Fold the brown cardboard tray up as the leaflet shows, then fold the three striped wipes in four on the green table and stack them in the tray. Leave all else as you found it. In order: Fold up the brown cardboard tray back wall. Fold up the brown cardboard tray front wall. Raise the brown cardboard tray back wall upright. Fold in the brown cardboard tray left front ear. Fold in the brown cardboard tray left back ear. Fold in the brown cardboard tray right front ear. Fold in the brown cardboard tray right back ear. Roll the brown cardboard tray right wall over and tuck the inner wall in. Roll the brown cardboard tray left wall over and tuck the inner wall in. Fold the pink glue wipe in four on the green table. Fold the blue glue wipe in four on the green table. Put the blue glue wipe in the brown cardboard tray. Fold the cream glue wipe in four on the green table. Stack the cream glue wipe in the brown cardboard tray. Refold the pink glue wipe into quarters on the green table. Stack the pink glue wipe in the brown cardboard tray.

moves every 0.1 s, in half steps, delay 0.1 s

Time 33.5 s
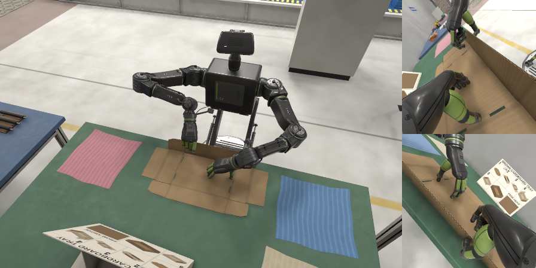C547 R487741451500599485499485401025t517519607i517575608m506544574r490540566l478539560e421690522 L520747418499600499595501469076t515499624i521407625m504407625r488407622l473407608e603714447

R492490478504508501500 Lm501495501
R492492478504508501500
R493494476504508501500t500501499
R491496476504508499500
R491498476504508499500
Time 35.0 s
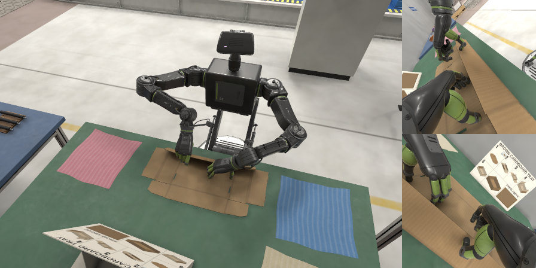C547 R481742435499600493484492402025t517520606i517575608m506544574r490540566l478539560e427689513 L520747418499600499595501469076t515499624i521407625m504407625r488407622l473407608e603715447

R495522485 Lt501501500
R497524487t501501500
hold
Rt503500500 L502528500
R495520493
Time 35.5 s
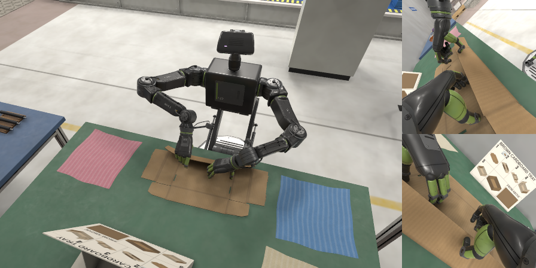C547 R480743433499600492484492402024t517520605i517575608m506544574r490540566l478539560e428691512 L520747418498600499595501469077t514499624i521407625m503406625r488407622l473407608e603715447

Rt503500500 Lt503500500m502497502
hold
Lt503499500m502498502
Rt503500501
Lm502498501
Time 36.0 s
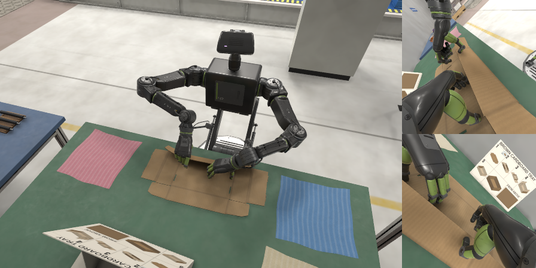C547 R480743433498600492484492402025t518520606i517575608m506544574r490540566l478539560e428691512 L520747418498600499595502469078t514500624i521407625m504407626r488407622l473407608e603715447

hold
Rt504500501 Lt503498501
Rt503500501
Lt504497501
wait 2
R502516498 Lm502499501
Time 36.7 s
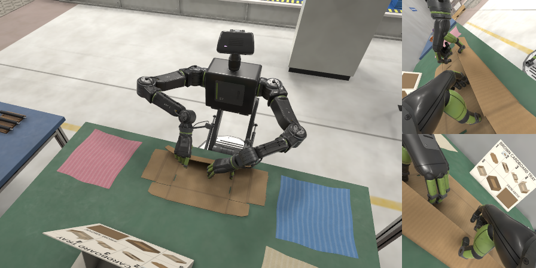C547 R480743433499600492484492402025t519519606i517575608m506544574r490540566l478539560e428691512 L520747418498600499595501469077t514500624i521407625m504407625r488407622l473407608e603715447

R505512505
R509506514502500498500t502500501 Lt504497500
R509500522 Lm501499501
R511494527500498500500 Lt503496500
R510488529498498502500t500500501 Lm500500501
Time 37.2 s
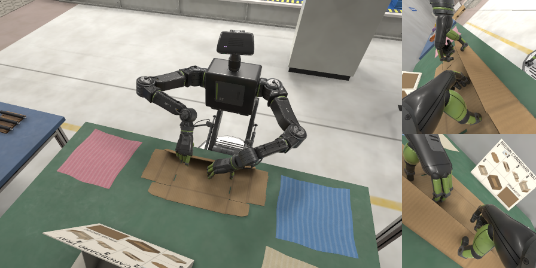C547 R481743437499600494484494401025t520519606i517575608m506544574r490540566l478539560e427690513 L520747417498600499595501469078t516499624i521407625m505406625r488407622l473407608e603715447

R510488529496494501500 Lt502496501
R510488529496492501500t499500500e490488518 Lm499501501
R507482524500496500500
R504476517504500499500t498501500
R504474511506504499500
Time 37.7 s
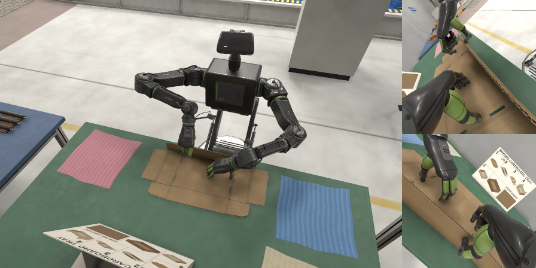C547 R484739444499600492488492401026t520519607i517575608m506544574r490540566l478539560e425688517 L519747418499600499595501468078t515500624i521407625m504407625r488407622l473407608e603714447

R503472505508508500500t499501500 Lt502495501m500501502
R499476496509508498500t499501499
R495482485506506499500
R491490476504506499500t498500500
R490494471502506498500 Lt502494501
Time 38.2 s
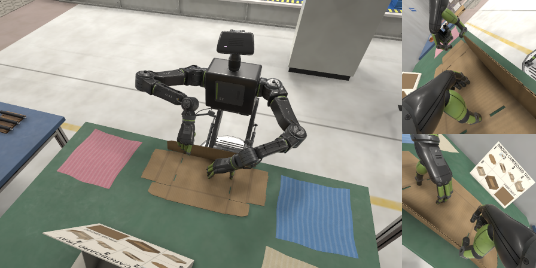C547 R483733443500600498482498402025t518520606i517575608m506544574r490540566l478539560e427684516 L519747418498600499595501468077t515500624i521407625m504407625r488407622l473407608e603714447

R490496469502506500500
R490494469504506501500 Lm499501501
R493496474 L505526503
R494496482500502500500 Lm499502501
R498498491500502500500 L504526501
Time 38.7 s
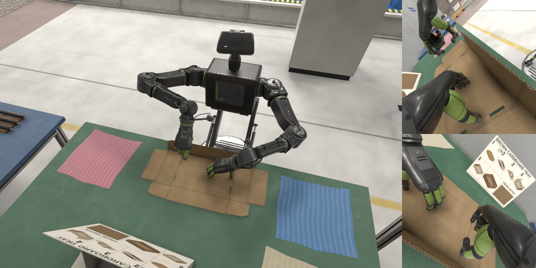C547 R480732436500600500478500403025t516519607i517575608m506544574r490540566l478539560e430684512 L520747418499600499595501468077t515499625i521407625m504407625r488407622l473407608e603714447

Lt503494500m500502501
hold
Lt503493500
L500500500500500500500
L502506502500498498500m500503502
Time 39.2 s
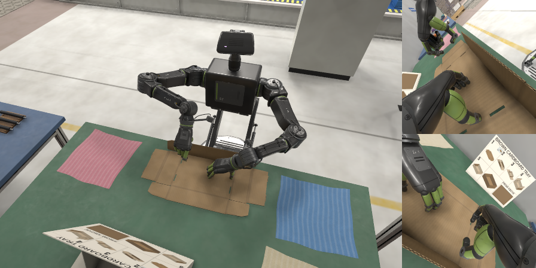C547 R480731435500600500477500403025t516519607i517575608m506544574r490540566l478539560e430684512 L520747418499600499595501468077t515499624i521407625m504406625r488407622l473407608e603715447

L503514507503494497500t501498500
L503508513503492495500t499502500m500501500
L502502517501492494500t499503500
L501502523t499504500
R500498502 L502502527t499503500
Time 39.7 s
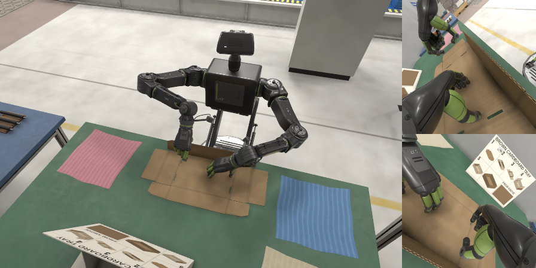C547 R480732435500600500477500403025t516519607i517575608m506544574r490540566l478539560e430684512 L520747420500600500596500473073t516496624i521407625m503409626r488407622l473407608e604714447

L501502525m502500501
L500502518
L499502512m502499500
Lm501498500
L501502504
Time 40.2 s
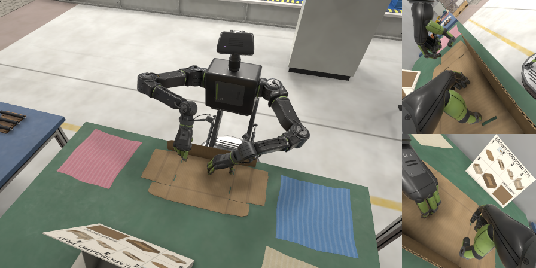C547 R480732435500600500477500403025t516519607i517575608m506544574r490540566l478539560e430684512 L520747424500600500596500474075t516499624i521407625m505410626r488407622l473407608e607715447

Lm500497500
hold
L501502506 B501500500
L502502511m500497500 B504500500
L505502515 B506500500
L506502518 B509500500
L508500522 B511500500
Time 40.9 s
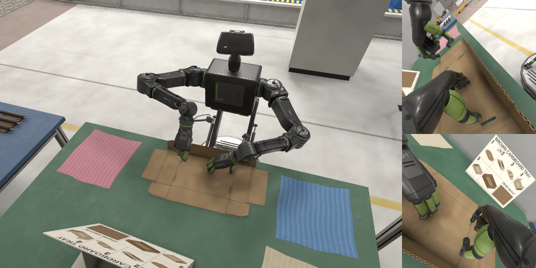C547 R480731434500600500477500403025t516519607i517575608m506544574r490540566l478539560e430684511 L520747424501600500596500473076t515499624i521407625m504408625r488407622l473407608e607715446

L507500526m500498501 B513500500
L508500528 B514500500
L510500531 B514500500
L510502531e516494503 B515500500
L509502533 B515500499
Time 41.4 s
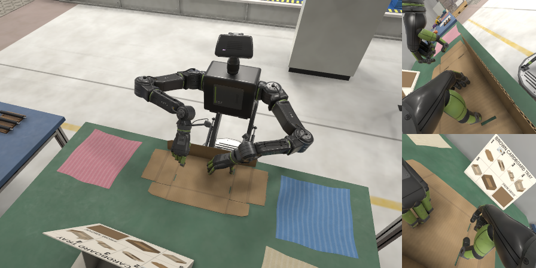C547 R478732427500600500477501403025t516519607i517575608m506544574r490540566l478539560e427684504 L520747424501600500596500473076t515499624i521407625m505407625r488407622l473407608e610716441

L510502531 B515500499
L508502528 B514500500
L507502524 B512500500
L508502522m499497501 B510500500
L506500520 B508500500
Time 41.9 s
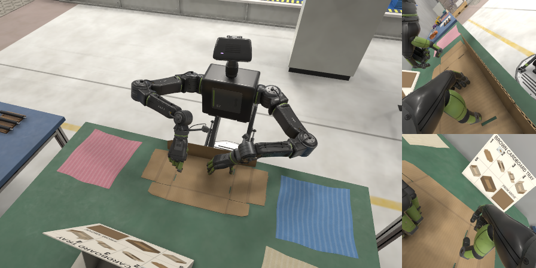C547 R475732420500600501477501403025t516519607i517575608m506544574r490540566l478539560e425684497 L520747424500600500596500473076t515499624i521407625m505408625r488407622l473407608e612715435

L505502515m499497500 B506500500
L502502509m499498500 B504500500
hold
L500502502500500498500
hold
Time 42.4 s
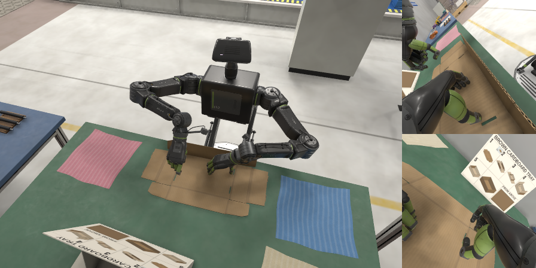C547 R474732417500600500477500403025t516519607i517575608m506544574r490540566l478539560e424684494 L520747424500600501596500473077t515499624i521407625m504407625r488407622l473407608e612715433

hold
L500502502
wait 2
L500498502500500500500m500499500
hold
L498496502498500500500
L497496503m500501500
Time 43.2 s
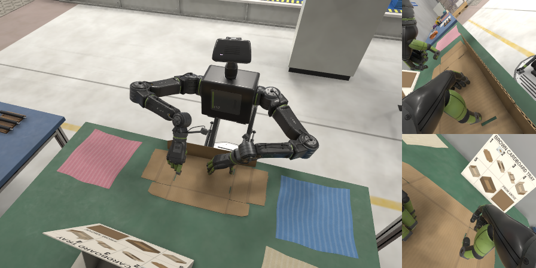C547 R474732417500600500477500403025t516519607i517575608m506544574r490540566l478539560e424684494 L520747424500600501596500473077t515499624i521407625m504407625r488407622l473407608e612715433

hold
hold
L500498502500500502500
hold
hold
hold
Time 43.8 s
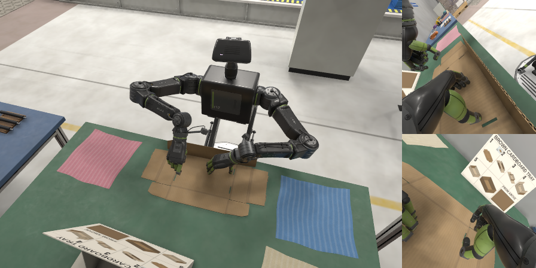C547 R474732417500600500477500403025t516519607i517575608m506544574r490540566l478539560e424684494 L519747424500600500596500473076t515499624i521407625m504407625r488407622l473407608e612715433

hold
hold
L500498502
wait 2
L500500502
L500506502
L500512502
L502514502
L502518502
L502522502m501499501
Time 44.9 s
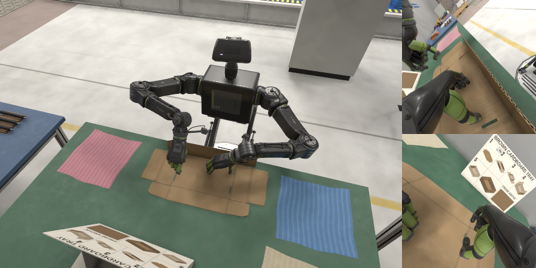C547 R474731417500600500477500403025t516519607i517575608m506544574r490540566l478539560e424684494 L519747424499600499596501473077t515499624i521407625m504408625r488407622l473407608e612716433

hold
L504524501t499498500
Lt499497500m500497501
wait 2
Lt499496501m500496502
hold
R499500494500498500500
R502500482502496500500 Lt499496501
R503504466504494499500 Lt498496501m500496502
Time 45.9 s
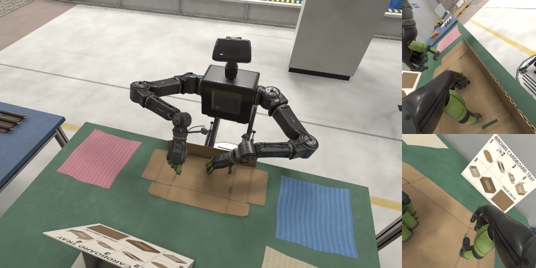C547 R474732417500600500478500403025t516519607i517575608m506544574r490540566l478539560e424684494 L518747424499600499596501474077t515500624i521407625m504409625r488407622l473407608e612716433

R505506450504490499500 Lt498495501m500495502
R506506444506488499500 L504526501t498495500
R506504442506488499500
R506508442504488499500 L503526503m500495501
R504512446504488499500 Lm500495501
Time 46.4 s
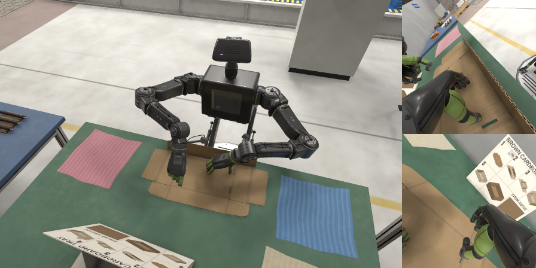C547 R476733403500600506487506401025t516519607i517575608m506544574r490540566l478539560e431687486 L519747424498600499596501474076t515499624i521407625m504408625r488407622l473407608e612716433

R500520451504490499500 Lt498495500m500495501
R497528458504496499500
R496536462504502499500e530516476 Lm500495501
R493542466502504500500
R492540472502504500500
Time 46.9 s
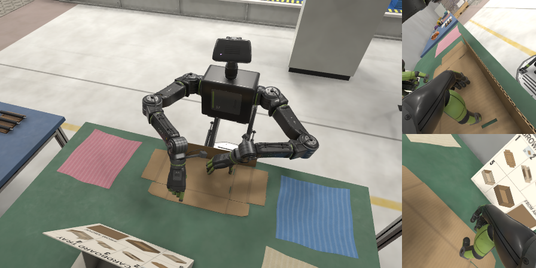C547 R475741391501599511492511401025t516519607i517575608m506544574r490540566l478539560e440692478 L519747424498600499596501474076t515499624i521407625m504408625r488407622l473407608e612716433

R492532480
R497520487
Lt498495501
hold
R498498502
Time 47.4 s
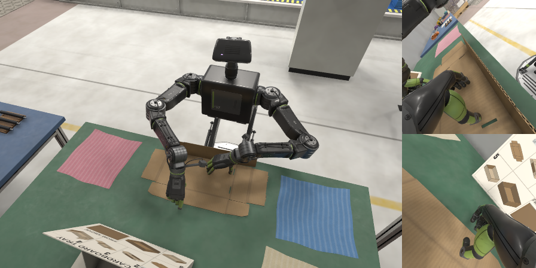C547 R474747387501599512490512401025t516519607i517575608m506544574r490540566l478539560e443696474 L519747424499600499596501474076t515499624i521407625m504408625r488407622l473407608e612716433

hold
hold
hold
R498498502
hold
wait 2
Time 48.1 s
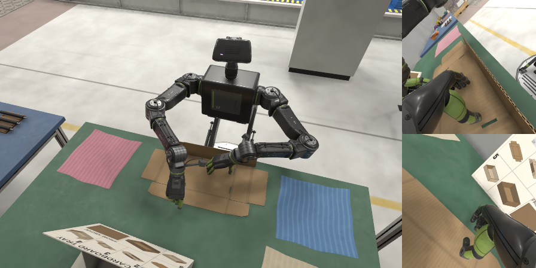C547 R474747387501599512490512401025t516519607i517575608m506544574r490540566l478539560e443696475 L519747424499600499596501474076t515499625i521407625m504408625r488407622l473407608e612716433

R500502500500504500500
R502506500500510500500
R504510501500514498500
R502510500500516498500 Lm501495502
R502510500502516500500
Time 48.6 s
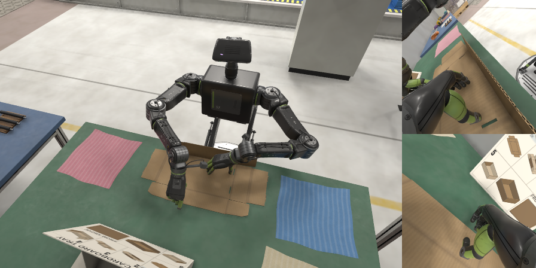C547 R475748387503599512483512402025t516519607i517575608m506544574r490540566l478539560e443696474 L519747424499600499596501474076t515499625i521407625m504408625r488407622l473407608e612716433

R502510500500514500500
R502508500500510500500
Lm500495501
R498502500500500500500
R498504500
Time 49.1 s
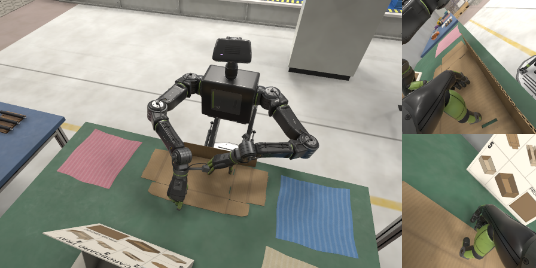C547 R475750387503599512474513404025t516519607i517575608m506544574r490540566l478539560e445697473 L519747424498600499597501474076t515499625i521407625m504408626r488407622l473407608e612716433

R498504500
R498504502 L502524502
R500504502 Lt497496500
R500504500 Lm500495501
R500504500
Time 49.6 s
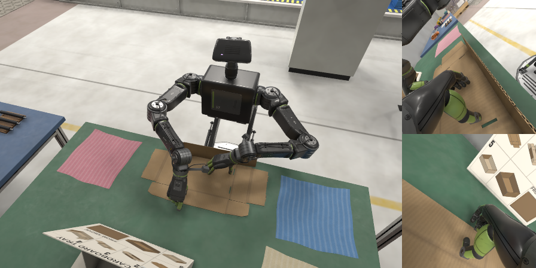C547 R475752387503599512474512404025t516519607i517575608m506544574r490540566l478539560e445697473 L519747424499600499596501474076t515498625i521407625m504407625r488407622l473407608e612716433

R498504500
R498504502
R498504502
hold
hold
hold
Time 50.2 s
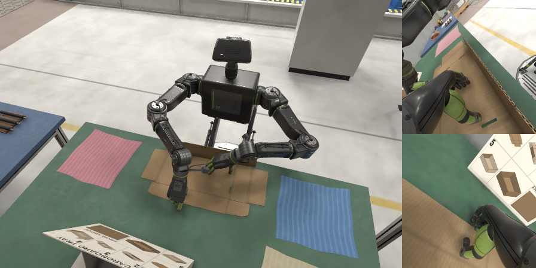C547 R475753387503599512474512404025t516519607i517574608m506544574r490540566l478539560e445698473 L519747424498600499596501474076t515498624i521407625m504407625r488407622l473407608e612716433

R500502502 Lt497497500
R501502504
R501502506
hold
R499502504
R499502506i499500500
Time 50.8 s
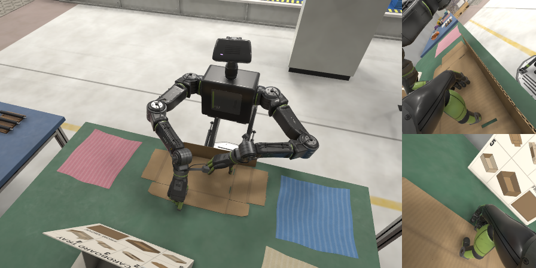C547 R476753388503599512474512404025t516519607i517574607m506544574r490540566l478539560e444698474 L519747424498600499596501474076t515498624i521407625m504407625r488407622l473407608e613716433

R501502506
R501502506
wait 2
Ri499500501
hold
R500502502 Lm500496500
R499502504
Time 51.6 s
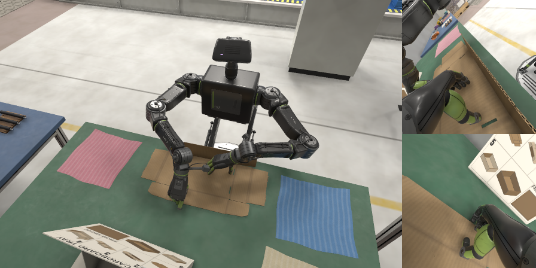C547 R476753389504599512474512404025t516519607i516574607m506544574r490540566l478539560e443698474 L519747424498600499597501474076t515498624i521407625m504407625r488407622l473407608e613716433

Lm500496501
R499502504 Lm500496501
R501502506
Lt497497501
R501504506
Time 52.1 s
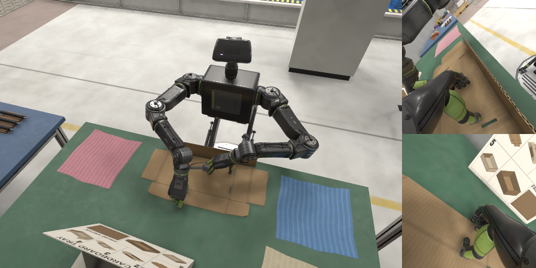C547 R476753390503599511474512404025t516519607i516576608m506544574r490540566l478539560e443698475 L519747424499600499596501474076t515499624i521407625m504407625r488407622l473407608e612716433

Ri500498501
hold
R499504504i500496501 Lm500496502
Ri500496500
Lt497498500
R499504504i500495500
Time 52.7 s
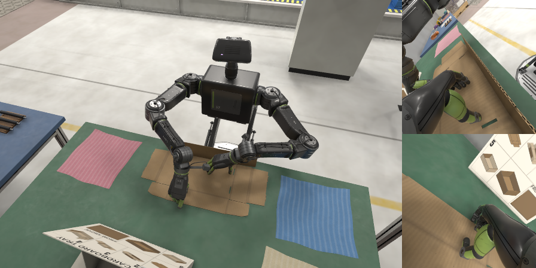C547 R476752390503599511474512404026t516519607i516577608m506544574r490540566l478539560e442697475 L519747424499600499596501474076t515499625i521407625m504408625r488407622l473407608e612716433

R499502504 Lt497498499m501496501
R499500504
R499498504i501494499
R499496504 L502524502m500496501
R501496504
R501494504i501494498
R502492502i501493498
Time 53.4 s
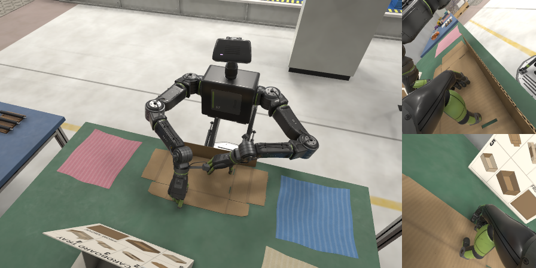C547 R476752390503599512474512404026t516519607i516576609m506544574r490540566l478539560e442697475 L519747424498600499596501474077t515499624i521407625m505408625r488407622l473407608e612716433

R502492502i501493497 Lt497497501
R502492502
R501492504i501493497 Lm499495502
R502492502 Lt497496500
R503490503
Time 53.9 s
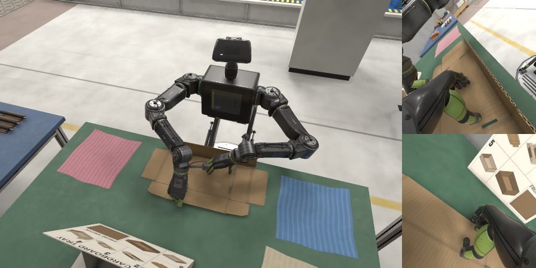C547 R476751390504599512474513404026t516519607i516575608m506544574r490540566l478539560e442697475 L519747424499600499596501474076t515499624i521407625m505408625r488407622l473407608e612716433

R503490503
Ri501493497
Ri500499500 Lm498495501
Ri499504502
Ri499505502
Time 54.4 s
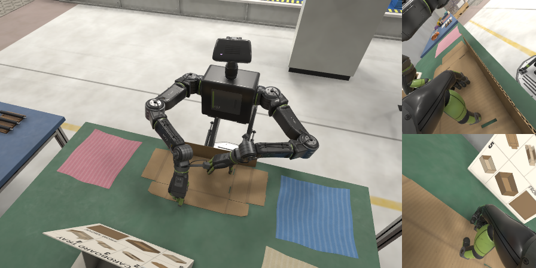C547 R476750391503599512474513404022t516519607i517569605m506544574r490540566l478539560e442696475 L519747424498600499596502473076t515499624i521407625m504407626r488407622l473407608e613716433

hold
R498496500500498500500
R500492502500494500500i500501500 Lt498497501m499496501
R501488506500490500500
R504484511502486500500
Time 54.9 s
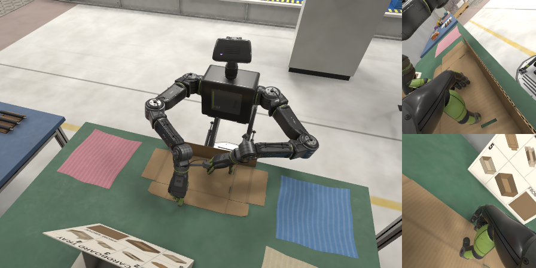C547 R476749391503599512476512404025t516519607i516574607m506544574r490540566l478539560e442696475 L519747424498600499596502473076t514499624i521407625m504407625r488407622l473407608e612716433

R506480511502482498500
R506480510502482498500
R502482509502486500500
R503486507500488500500
R501492504
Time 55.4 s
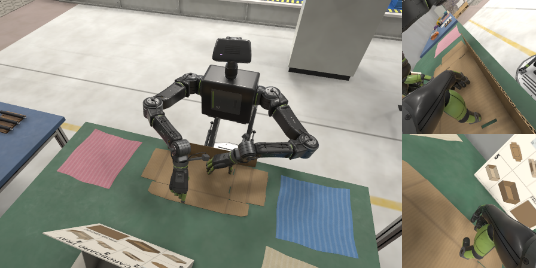C547 R478744394501599514490514401025t516519607i516574607m506544574r490540566l478539560e440695477 L519747424499600499596501473076t514499625i521407625m504408625r488407622l473407608e612716433

hold
Lt499497500m500495501
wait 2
Rt505503501i500504502m500500502
Rt525515503i500520508m499501517r500498506l500500501
Rt544535497i503547504m498533547r498510535l499501519
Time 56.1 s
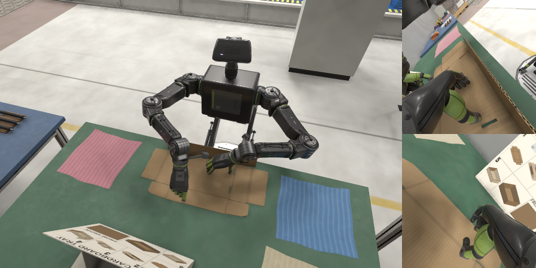C547 R478743394501599513493514401025t517520607i516575608m506544575r490540566l478539560e439694477 L519747424499600499596501473076t515499624i521407625m504407625r488407622l473407608e612716433

Rt546553483i505555493m498586541r494553553l492526542
Rt525562469i508544484m499605509r493597530l482570533
Rt498554467i508522487m500579481r494594496l483578509
Rt489533479i506509493m501524487r499548485l486554488 Lm499495501
Rt490514491m500501498r500511492l496519488
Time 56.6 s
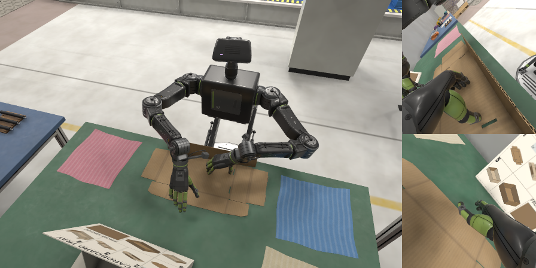C547 R478743394501599514493514401039t569588583i524639602m504645611r483625613l463599602e439694477 L519747424499600499596501473076t515499624i521407625m504407625r488407622l473407608e612716433

Rt496498505i502493507m500471517r501489508l498504496
Rt492488515i502485513m500420509r503443515l503477512
Rt483482518i502473519m501398469r506406486l513433505 Lm499496501
Rt477482513i501478514m501424444r506416448l518422473 Lt499498500
Rt481487508r504457441l514445454
